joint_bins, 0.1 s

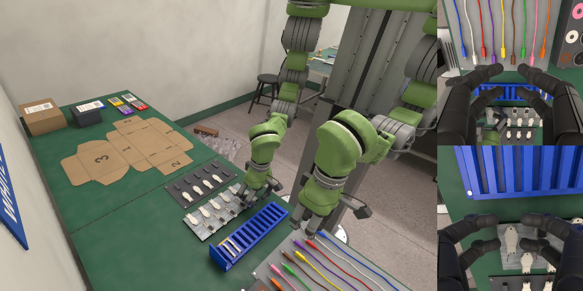R joints -24 -15 53 71 126 141 152, 435 -38 19, -1 0 -100, 100 -3 -1, 25, tips 19 -20 130, 18 20 131, -18 20 130, -18 -20 131. L joints -3 -12 86 44 105 165 -72, 505 172 162, 0 0 -100, 100 0 0, 18, tips 18 17 147, 18 -17 146, -18 -17 146, -18 17 146. Torso joints 672. Base. Camera 897 277 636, -55 -60 -59, -75 66 2

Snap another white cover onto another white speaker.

128 128 128 128 128 128 128 49 128 128 128 128 128 128 128 128 128 128 128 128 128 128 128 128 128 128 128 37 128 128 128 128 128 128 128 128 128 128 128 128 128 128 128 128
